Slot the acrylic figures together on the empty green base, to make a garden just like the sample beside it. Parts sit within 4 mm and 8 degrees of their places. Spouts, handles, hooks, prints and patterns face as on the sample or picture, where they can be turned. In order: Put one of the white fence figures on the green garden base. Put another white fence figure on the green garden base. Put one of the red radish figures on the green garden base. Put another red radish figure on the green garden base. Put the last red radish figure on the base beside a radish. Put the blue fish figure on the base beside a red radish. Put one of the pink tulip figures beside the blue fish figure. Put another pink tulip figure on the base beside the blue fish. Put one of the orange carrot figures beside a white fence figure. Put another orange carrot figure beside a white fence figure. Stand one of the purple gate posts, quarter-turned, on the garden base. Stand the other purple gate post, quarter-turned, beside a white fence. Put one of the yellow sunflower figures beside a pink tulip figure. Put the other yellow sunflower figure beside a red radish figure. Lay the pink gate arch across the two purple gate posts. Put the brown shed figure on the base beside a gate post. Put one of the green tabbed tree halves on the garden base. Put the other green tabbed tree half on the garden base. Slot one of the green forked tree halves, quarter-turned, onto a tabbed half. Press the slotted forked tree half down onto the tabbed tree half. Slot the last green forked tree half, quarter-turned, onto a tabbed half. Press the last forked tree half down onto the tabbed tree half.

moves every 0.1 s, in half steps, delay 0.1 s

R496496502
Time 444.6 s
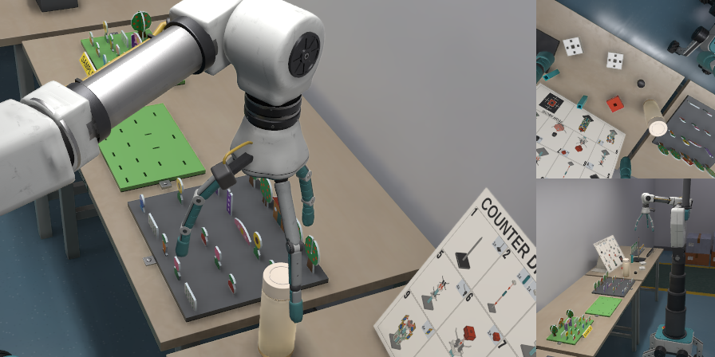C537 R508678449500600500461500592175t500404700i583548700m417548700e431618401

B500504501
B499515505
R496496505 B497529510
B495543514
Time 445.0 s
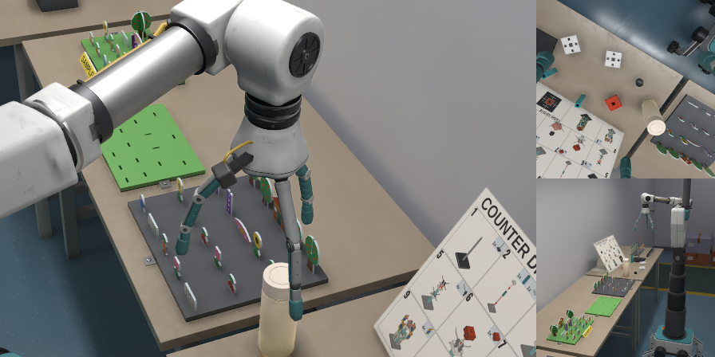C537 R508679454500600501460499592175t500404700i583548700m417548700e430618407

B494554517
B494560520
B494561520
B494558519
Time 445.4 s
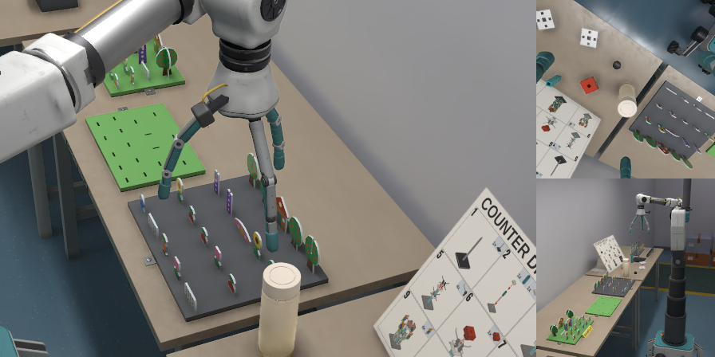C537 R499678482500600500455500589175t500404700i583548700m417548700e427618425

B494551518
B495541515
B497529510
B499515505
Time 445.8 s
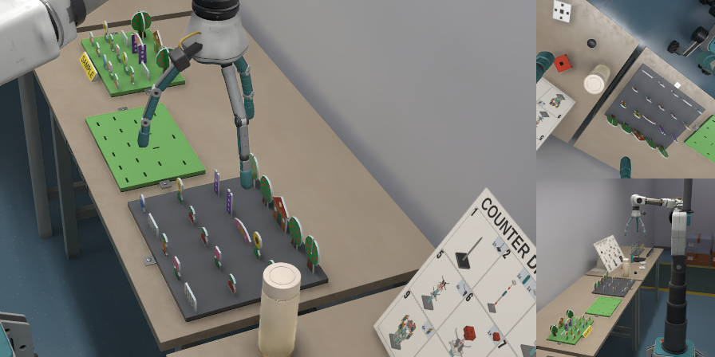C537 R491677508500600499451501587175t500404700i583548700m417548700e421618448

hold
hold
hold
hold
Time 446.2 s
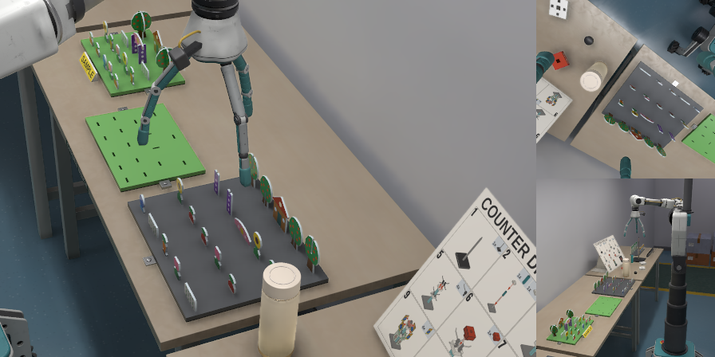C537 R492679507500600500451500587175t500404700i583548700m417548700e420618451

hold
hold
hold
hold
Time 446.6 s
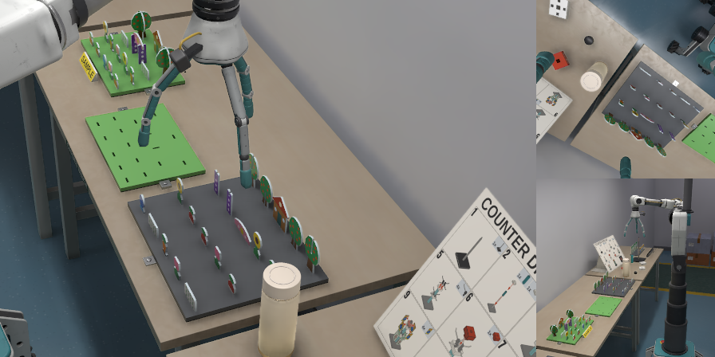C537 R491678509500600500450500587175t500404700i583548700m417548700e420618452

hold
hold
R494512510500510500500t500503500i497499500m503499500 B500500500
R489526522500520500500t500509500i492496500m508496500
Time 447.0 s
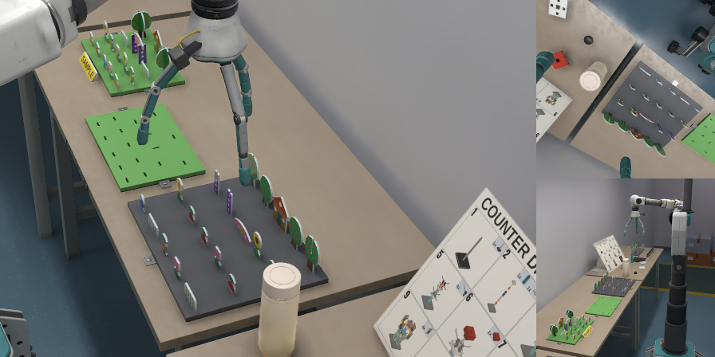C537 R491679509500600500451500587175t500405700i582548700m418548700e420618452

R484546534500532500500t500512500i490494500m510494500
R483560538500540500500t500511500i491494500m509494500
R482570540500546500500t500511500i491494500m509494500
R484576537500548500500t500511500i491495500m509495500
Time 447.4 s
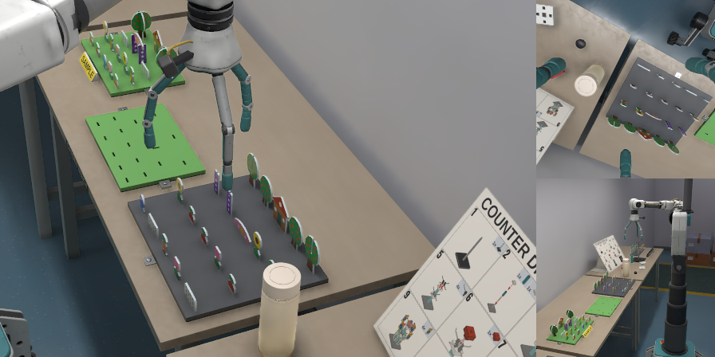C537 R489688515500600500470500596147t500421700i569540700m431540700e421619453

R483578535500548500500t500511500i491495500m510495500
R485580532501548498500t500511500i490495500m510495500
R485580529501548498500t500511500i490495500m510494500
R487582528501550498500t500511500i490494500m509494500
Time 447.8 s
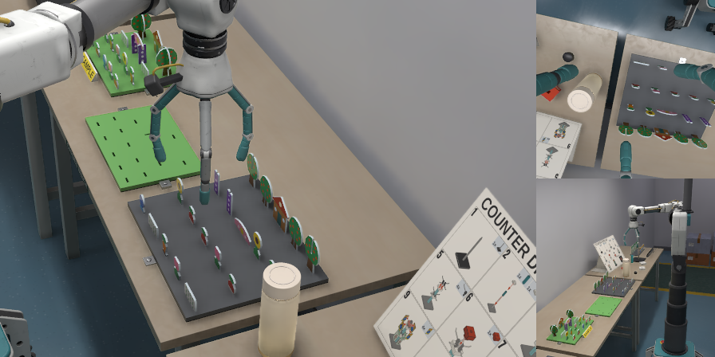C537 R487701520500600500498500600117t500436700i556533700m444533700e423621454

R489582525500550500500t500511500i490494500m510494500
R488584524500548500500t500511500i490494500m510494500
R490582521500548500500t500511500i490494500m510494500
R489584519498548499500t500512500i490494500m510494500
